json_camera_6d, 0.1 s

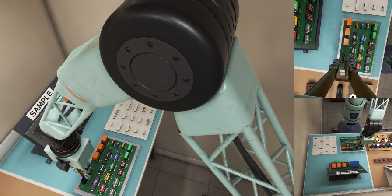R -248 295 841, 0 63 77, 95 24 -20, 12. Camera 907, -1 -64 -77
{"arm": {"position": [-0.248, 0.295, 0.841], "rotation": [0.306, -0.737, 0.602, 0.952, 0.235, -0.196], "gripper": 0.012}}

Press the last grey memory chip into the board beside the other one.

{"arm": {"position": [-0.248, 0.295, 0.841], "rotation": [0.306, -0.737, 0.602, 0.952, 0.235, -0.197], "gripper": 0.000}}
